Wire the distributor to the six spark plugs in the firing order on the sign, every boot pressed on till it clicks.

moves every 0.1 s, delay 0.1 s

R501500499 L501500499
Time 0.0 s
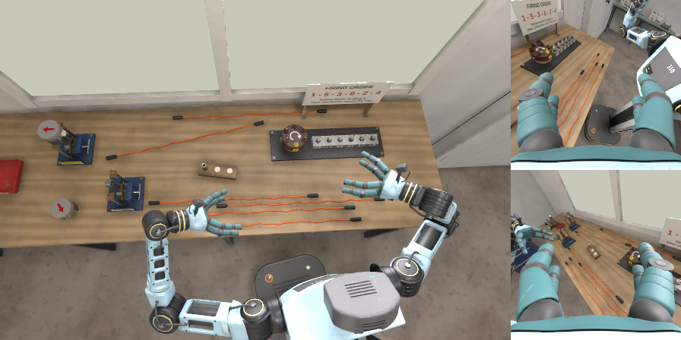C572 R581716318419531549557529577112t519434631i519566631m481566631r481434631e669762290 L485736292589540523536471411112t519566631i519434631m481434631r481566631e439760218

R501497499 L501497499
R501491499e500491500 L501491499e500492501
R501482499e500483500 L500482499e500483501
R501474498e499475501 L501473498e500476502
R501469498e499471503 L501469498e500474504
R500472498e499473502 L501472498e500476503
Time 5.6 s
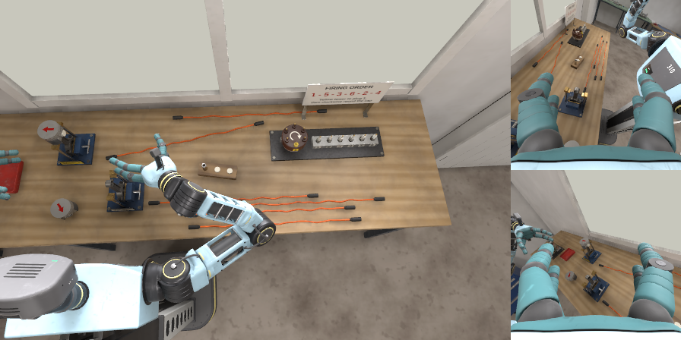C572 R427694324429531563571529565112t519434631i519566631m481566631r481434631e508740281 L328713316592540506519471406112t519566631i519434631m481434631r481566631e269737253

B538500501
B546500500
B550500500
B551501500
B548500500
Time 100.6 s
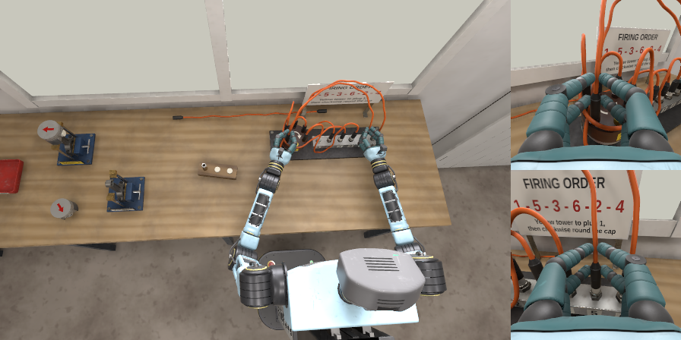C572 R629796389485504599599499515004t518489632i519509632m481513631r481486631e648787259 L541784380537502593593499463004t518511632i519492632m481486630r481513631e495790257

Rt500490499i500512499m500507500r500493500 Lt500509499i500488500m500493501r500507500
Rt500489501i500513500m500508501r500493501 Lt500510500i500486501m500493501r500507500
Rt500495500i500508500 Lt500505500i500492500
Ri500502500m500502500r500498500 Lt500501500i500497500m500498500r500502500
Rt500501500r500501500 Li500501500
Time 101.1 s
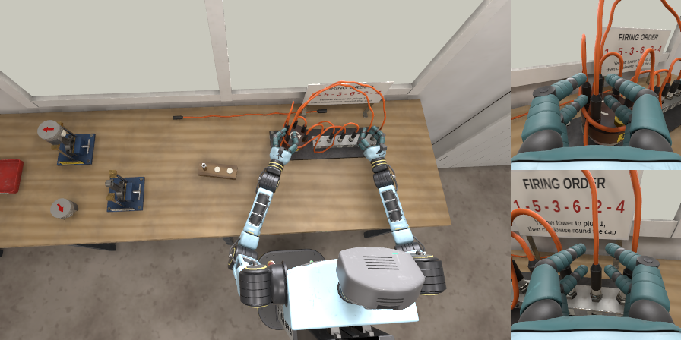C572 R629796389485504599599499515026t518479631i519521631m481521631r481479631e648787259 L541783380537502593593500463026t518521631i519479631m481479631r481521631e495790257

Rm500499500r500501500 Li500501500r500499500
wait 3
R501495492 L497498492
R505491484 L493497485
R514482475499501500500 L486494473499500502500
R523474470499502500500t500496500i500504500m500504500r500496500 L479492465497501504500t500507500i500493500m500494500r500507500
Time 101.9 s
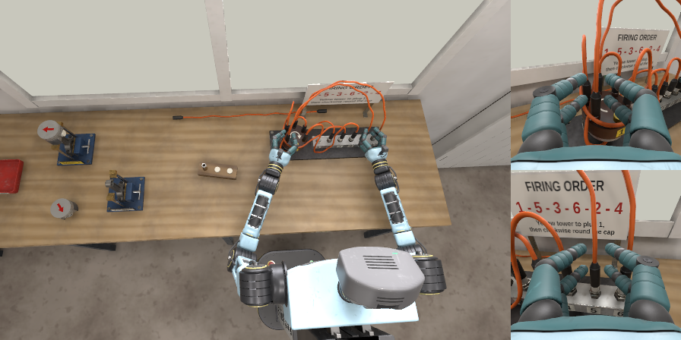C572 R630794386485504599599499515024t518480631i519520631m481520631r481480631e649787257 L540783377537503593593500463024t518520631i519480631m481479631r481520631e495790255

R530468470497504500500e537484474 L472489462494502509500t500518500i500482500m500482500r500519500
R535465473495506500500 L466488465491504514500t500529500i500471500m500471500r500529500e448485483
R537464476493507500500 L462487470489505518500t500535500i500464500m500464500r500536500e439476492
R537464479493507500500 L459487475488505519500t500526500i500469499m500469499r500531499e436467498
R537465480492508500500 L456487479488505519500t500517499i500480499m500480499r500520499e438461502
